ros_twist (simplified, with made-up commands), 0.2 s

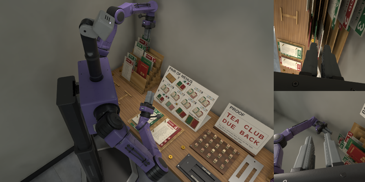R 361 46 280, 44 73 52, 64 16 -76, 22. L 465 514 404, -18 -19 -97, 87 42 -24, 13. Base. Camera 67 -757 1177, 17 68 -72, 97 -24 0

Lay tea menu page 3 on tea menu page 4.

right_twist: {linear: {x: 0.000, y: 0.000, z: 0.000}, angular: {x: 0.00, y: 0.00, z: 0.00}}
right_gripper: {position: 0.022}
left_twist: {linear: {x: 0.036, y: 0.238, z: -0.020}, angular: {x: 0.46, y: -0.55, z: 0.11}}
left_gripper: {position: 0.013}
cmd_vel: {linear: {x: 0.000, y: 0.000}, angular: {z: 0.00}}
